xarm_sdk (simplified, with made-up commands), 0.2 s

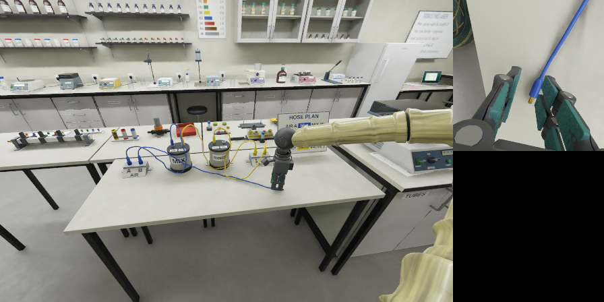R 604 -452 56, -2 1 -100, 85 -53 -2, 32. Base. Head -20 32. Camera 136 -32 600, 79 -30 -53, -35 -94 0
arm.set_servo_cartesian([604.5, -452.3, 56.3, -178.9, 0.2, 57.9])
arm.set_gripper_position(242)
base.move(0.0, 0.0, 0.0)
head.move(-20.4, 32.0)

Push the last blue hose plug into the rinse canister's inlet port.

arm.set_servo_cartesian([613.4, -455.2, 57.4, -179.2, 0.3, 58.8])
base.move(-0.1, 0.0, 0.0)
head.move(-20.3, 32.1)
